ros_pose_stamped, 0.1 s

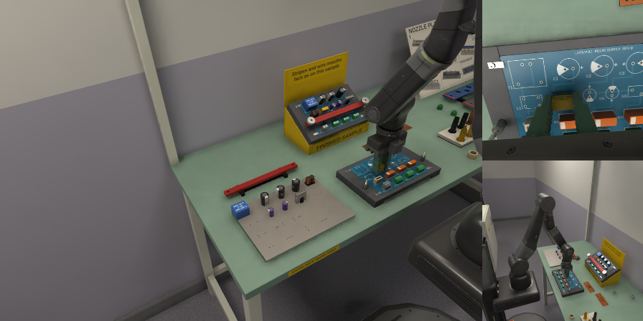R 404 -19 33, 0 0 -100, -1 -100 0, 25. Base. Camera -99 684 693, 72 -33 -61, -48 -88 -8
pose: {position: {x: 0.4036, y: -0.0187, z: 0.0329}, orientation: {x: 1.000, y: -0.005, z: -0.002, w: 0.001}}
gripper: {position: 0.0247}
base: {forward: 0.0000, left: 0.0000, turn_left: 0.000}

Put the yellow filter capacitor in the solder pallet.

pose: {position: {x: 0.4032, y: -0.0188, z: 0.0315}, orientation: {x: 1.000, y: -0.005, z: 0.000, w: 0.001}}
gripper: {position: 0.0000}
base: {forward: 0.0000, left: 0.0001, turn_left: 0.000}
